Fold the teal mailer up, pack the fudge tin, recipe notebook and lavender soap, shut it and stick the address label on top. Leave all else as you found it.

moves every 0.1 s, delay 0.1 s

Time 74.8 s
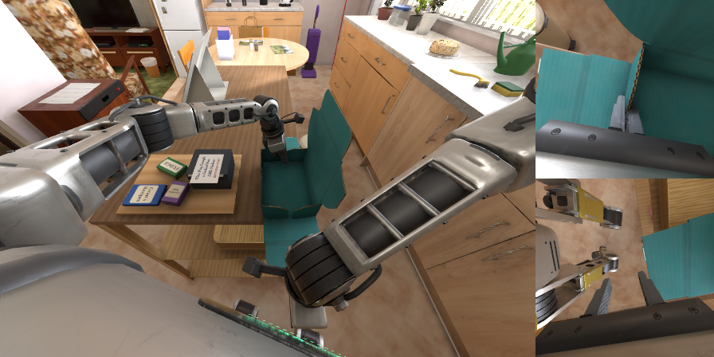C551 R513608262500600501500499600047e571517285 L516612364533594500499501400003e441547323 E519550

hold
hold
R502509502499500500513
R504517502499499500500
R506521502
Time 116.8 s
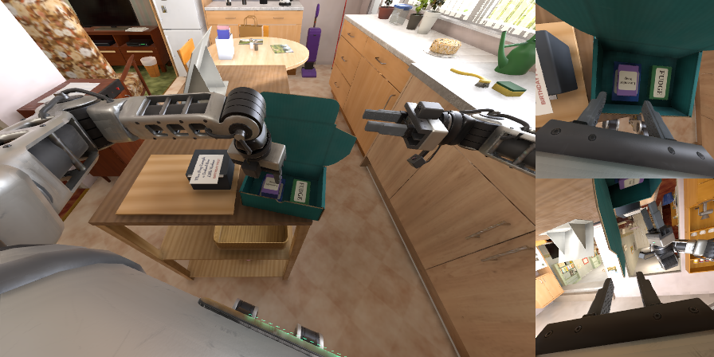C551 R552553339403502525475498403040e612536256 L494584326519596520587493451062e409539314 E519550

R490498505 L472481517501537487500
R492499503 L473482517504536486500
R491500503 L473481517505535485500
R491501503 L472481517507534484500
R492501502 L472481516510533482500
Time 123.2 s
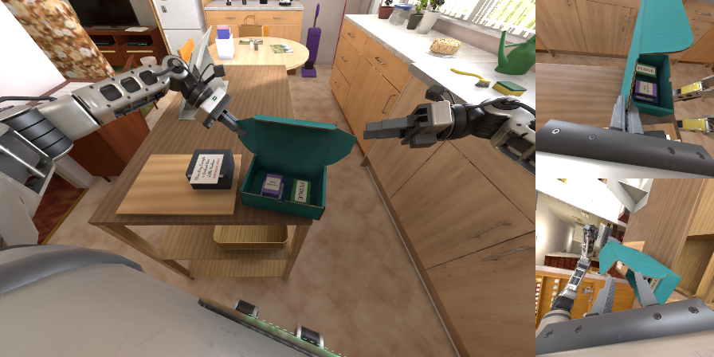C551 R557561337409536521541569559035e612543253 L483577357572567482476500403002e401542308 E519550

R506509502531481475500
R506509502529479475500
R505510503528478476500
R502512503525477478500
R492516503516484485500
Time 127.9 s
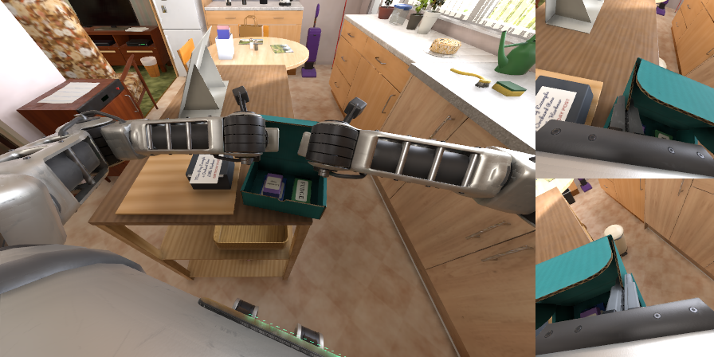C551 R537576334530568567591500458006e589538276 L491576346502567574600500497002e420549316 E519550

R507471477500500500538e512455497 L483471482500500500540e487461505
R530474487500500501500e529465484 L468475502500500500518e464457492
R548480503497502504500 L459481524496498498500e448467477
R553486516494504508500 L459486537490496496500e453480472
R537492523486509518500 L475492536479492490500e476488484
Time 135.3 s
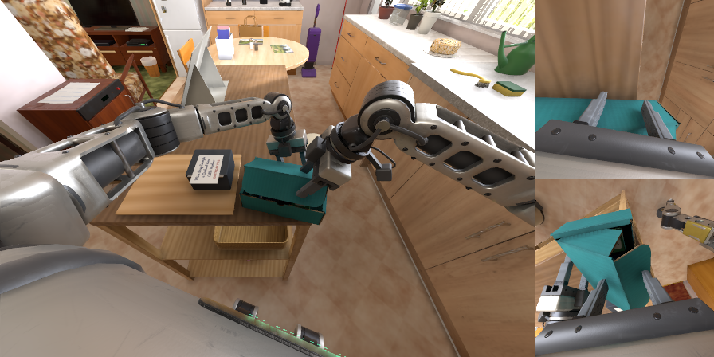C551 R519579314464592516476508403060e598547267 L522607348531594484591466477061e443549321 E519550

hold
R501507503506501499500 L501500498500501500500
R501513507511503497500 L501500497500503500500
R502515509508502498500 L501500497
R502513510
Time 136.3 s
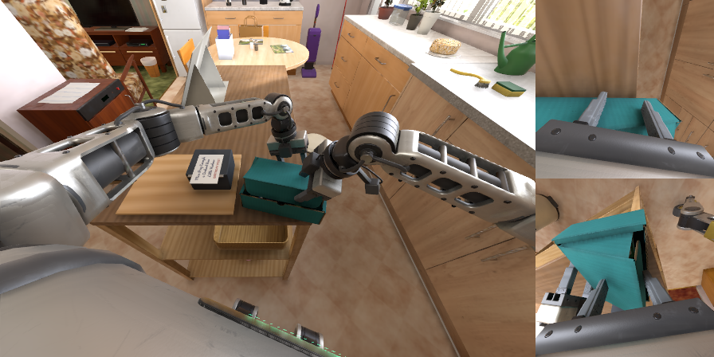C551 R519590317467590528474520405061e599552265 L523607347531594483591466475061e443549321 E519550

R497513487489500503500
R497514487484500504500
R497515491482500504500
R498511495487500503500
hold
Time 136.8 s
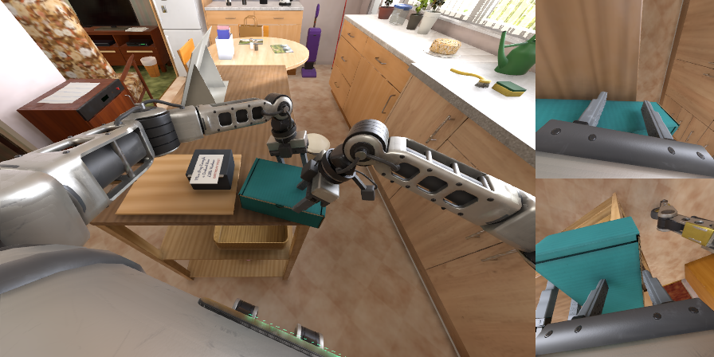C551 R518595313461592508473497404061e596555265 L522607347531594483591466475061e443549321 E519550

hold
R510491497500493498500 L502478506500500500467
R522478496502485495500 L502455510
R536475500506478493500 L493443509500500498500
R544482501508473491500 L481446504499500494500
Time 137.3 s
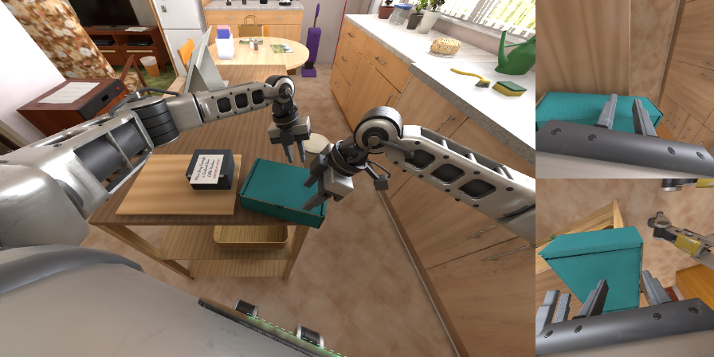C551 R527589312466594505492502400060e600549264 L522592350532593483590465475028e442542323 E519550

R548485503508470490500 L467455499496499483500
R549485503507469490500 L456466494494498472500
R549486503505469490500 L448475492492498466500
R550487503504469490500 L446480491492498464500
R550487504504469490500 L446489491492498464500
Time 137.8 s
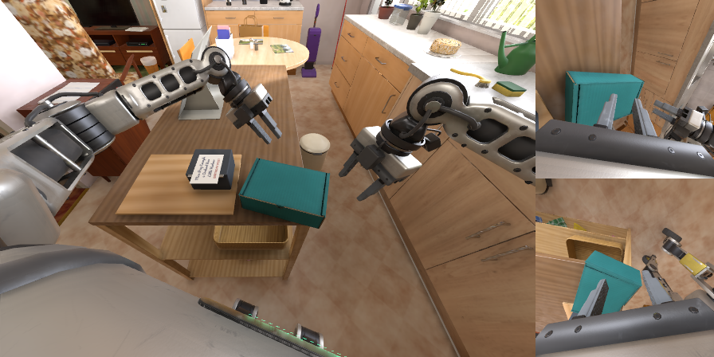C551 R554581313482598501548510413060e609540258 L498573348572565476563424484028e408546311 E519550

R550486504503469490500 L446497492492498464500
R550486503502469490500 L446502493492497465500
R546487503501471491500 L449505494493497467500
R529492502500481495500 L467505497496498479500
hold
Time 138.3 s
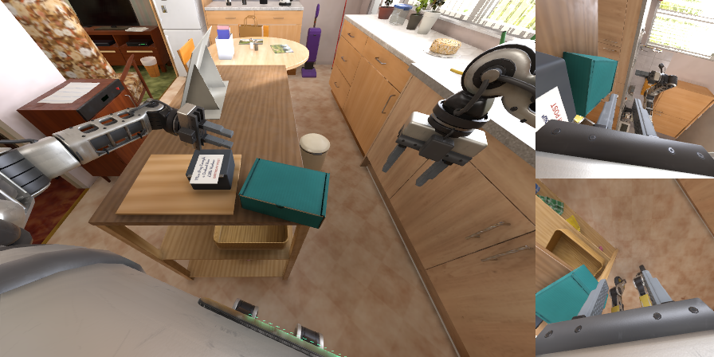C551 R578574314497600499585502448060e614533253 L473573344596513475513401496028e392552293 E519550

R501501500
hold
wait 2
L500501500
R499500500 L500501499
L500501499
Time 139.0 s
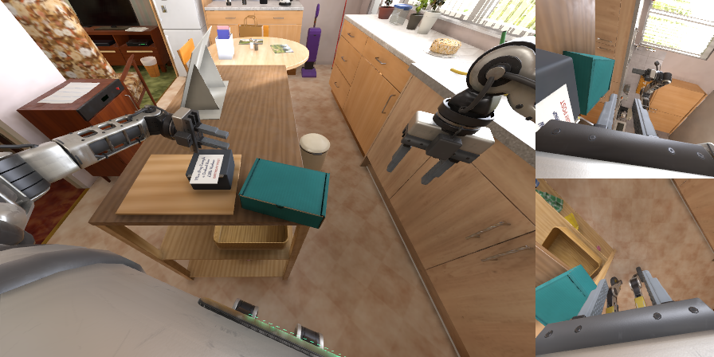C551 R578574314498600499586502449060e614533253 L473574344596512475512401497028e392553293 E519550

hold
hold
B499500505
B495500518
R499500500 L499500500 B490500536
R498500500 B485499551
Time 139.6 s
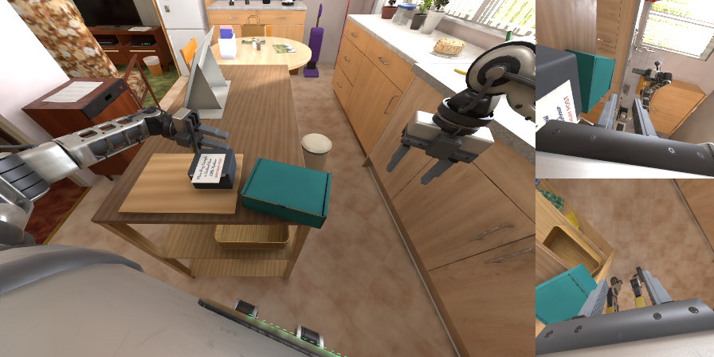C551 R577574314497600499586502449060e612533255 L472574344596512475512401497028e390553290 E519550

B483499558
B483499557
R500500500 L500500500 B486499548
B491500533
R501500500 B497500514
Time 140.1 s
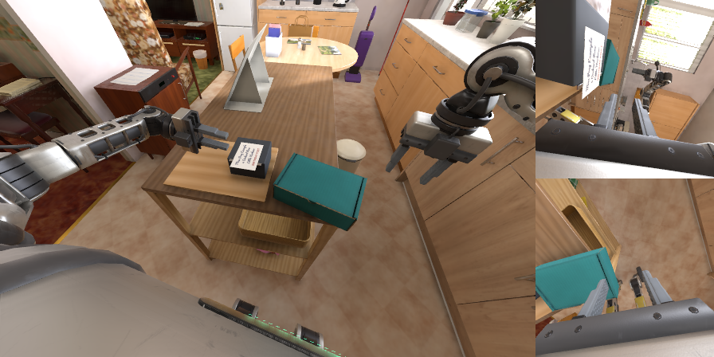C551 R577574315498600499586501449060e614533254 L472574344596512475512401497028e392553293 E519550

R502501500 L502501501
hold
hold
hold
hold
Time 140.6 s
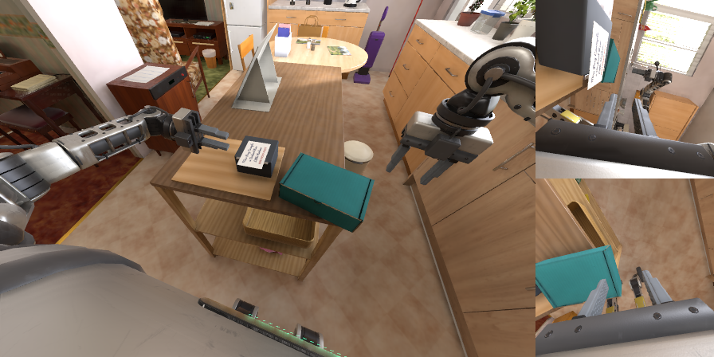C551 R577574314498600499586502449060e614533253 L473574344596512475512401497028e392553293 E519550

hold
L499518500
L498535500
L500540500
L505535499
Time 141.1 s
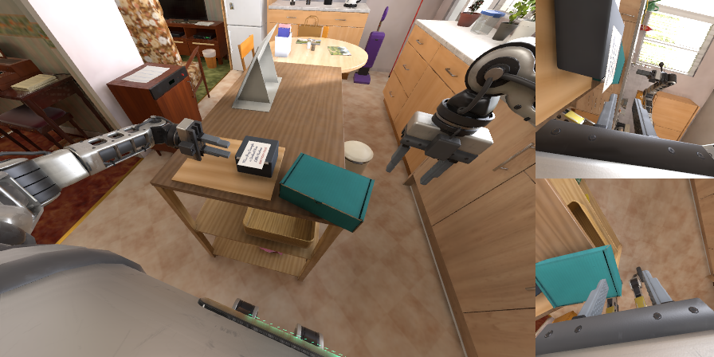C551 R577574314498600499586502449060e614533253 L472585344596512475512401497028e395558294 E519550

L514523496
L520510495
L523504494
L522504494
L514503496
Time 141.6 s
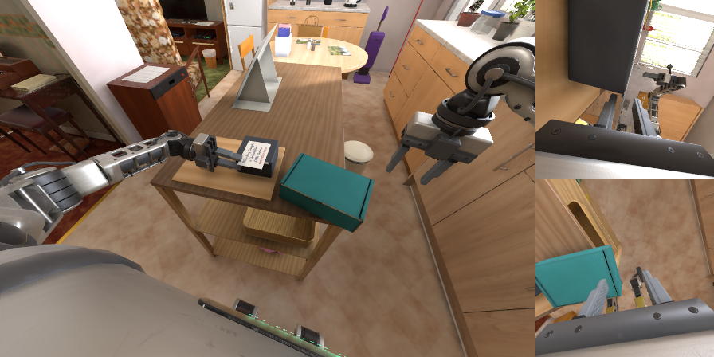C551 R577574314498600499586502449060e614533253 L482592342596512475512401497028e399563294 E519550

hold
hold
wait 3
L499499501
hold
L500499501
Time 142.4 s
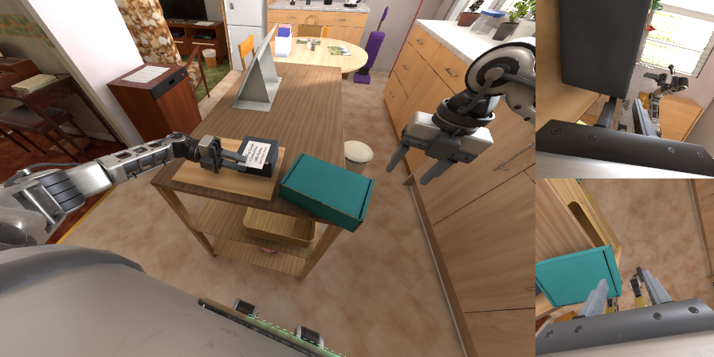C551 R577574314498600499586502449060e614533253 L483592342596512475512401497028e399563294 E519550

hold
hold
L500500500500500500472
hold
hold
hold
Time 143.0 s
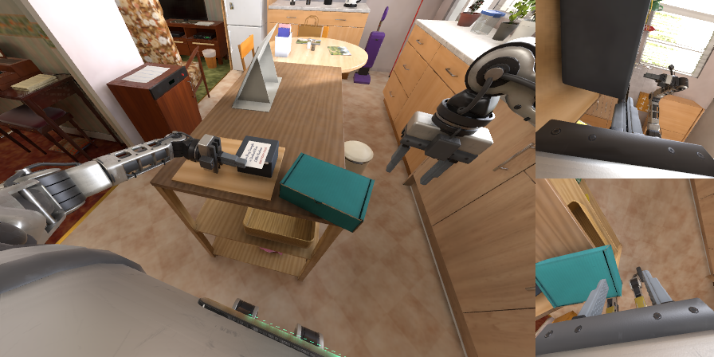C551 R577574314498600499586502449060e614533253 L483592342596512475512401497000e399563294 E519550

hold
hold
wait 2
L499490494
L498479489
L497468486
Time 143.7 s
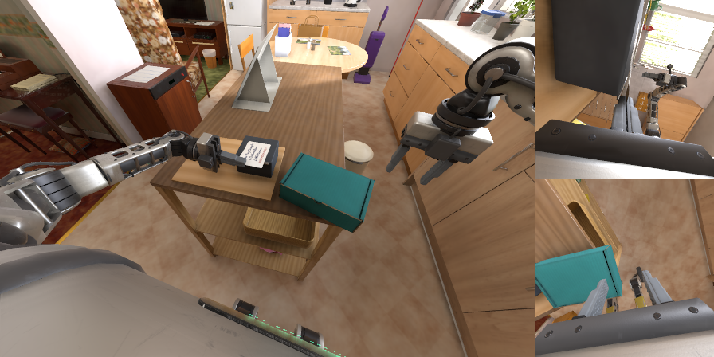C551 R577574314498600499586502449060e614533253 L483588339596512475512401497000e396561293 E519550

L502462488500498500500
L521469486500488500500
L540480484500479499500
L547491483500475499500
L547498486500474500500
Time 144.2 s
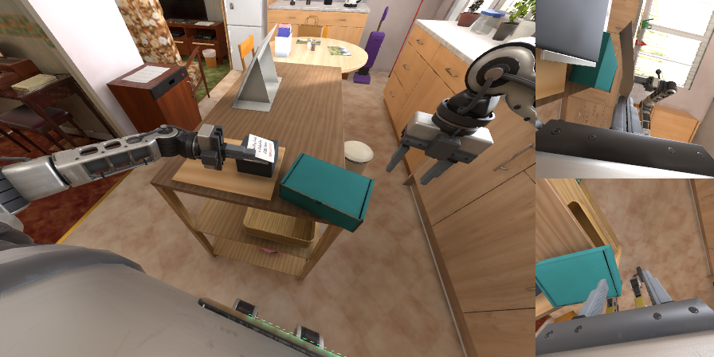C551 R577574314498600499586502449060e614533253 L496575331599512500512401500000e387553287 E519550

L546501487500474500500
L544499488500475499500
L543498488500476499500e528520523
L544502488500475500500e544543516
L545508487500475501500e561562504
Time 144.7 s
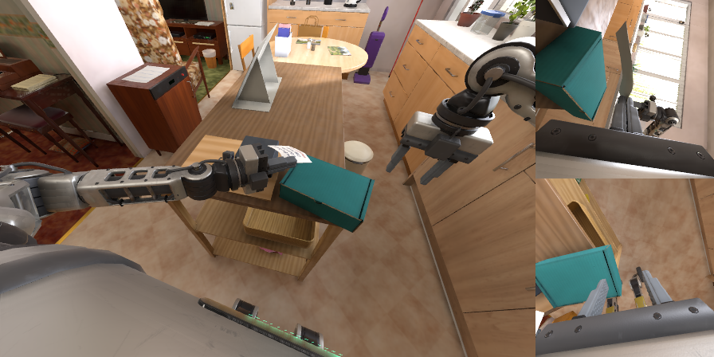C551 R577574314498600499586501449060e614533253 L520575324589511545510401505000e400565293 E519550

L546510489500474501500e575566492
L547514492500474501500e585560481
L548516492500474500500e589548471
L547517492500474500500e589534466
L536512493500480500500
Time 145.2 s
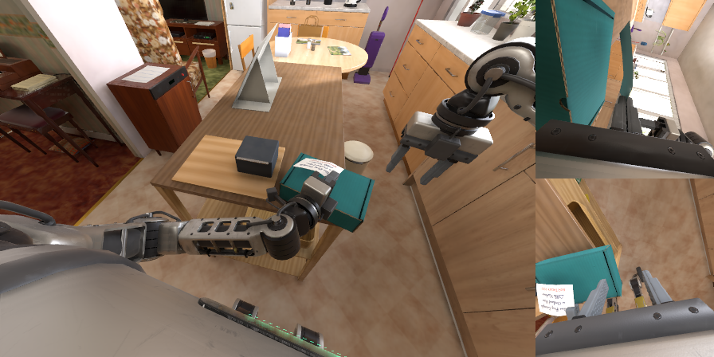C551 R577574314498600499586501449060e614533253 L546582319558512581507401510000e444593282 E519550

L518506496500490500500
hold
hold
hold
hold
